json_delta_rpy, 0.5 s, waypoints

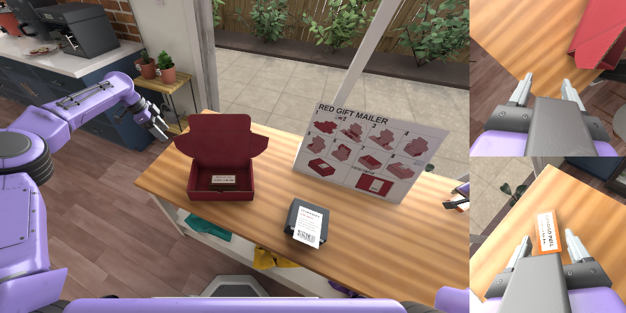R 417 -874 45, 23 -60 -76, -93 -37 0, 69. L 650 288 171, 1 -38 -93, -97 -21 8, 60. Base. Head 0 50. Camera 127 0 645, 64 0 -77, 0 -100 0

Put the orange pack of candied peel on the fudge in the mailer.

{"right": {"position": {"x": 5.0, "y": -13.7, "z": -24.9}, "rotation": {"roll": -0.2, "pitch": -0.1, "yaw": -0.1}, "grip": 0.70}, "left": {"position": {"x": -0.1, "y": 0.2, "z": 0.0}}, "base": {"forward": 0.2, "left": 0.0, "turn_left": 0.0}, "head": {"pan": 0.2, "tilt": -0.1}}
